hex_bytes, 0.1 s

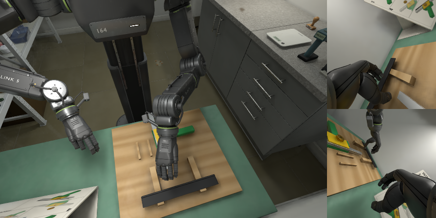R -254 511 242, 7 95 -31, 68 -27 -68, 38, tips 13 14 105, 20 65 106, 5 64 105, -8 33 55, -18 32 50. L -3 533 176, 14 97 -20, 19 17 97, 39, tips 13 -14 104, 18 -65 105, 4 -65 105, -11 -65 102, -23 -67 92. Base. Camera 613, -2 79 61, 100 2 0

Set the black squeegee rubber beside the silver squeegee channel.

8008008008008008008778008008008008008008008008008008008008008008007C27A583378D7BE74984B800800800800800800800800800800800800800800800800800800
